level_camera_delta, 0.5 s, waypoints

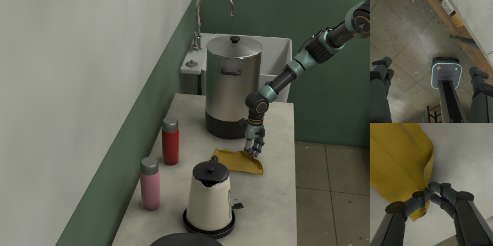R 280 1124 1606, 1 100 2, 73 -2 69, 0, tips 0 -8 146, 12 5 147, -12 5 147. L 472 945 785, 0 100 0, -57 0 82, 126, tips 0 75 145, 12 -74 147, -12 -74 147. Camera 1161, 0 52 85, 100 0 0

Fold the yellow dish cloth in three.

R479490471500463500500t500514493i500488494m500490495 L500500500500500500500
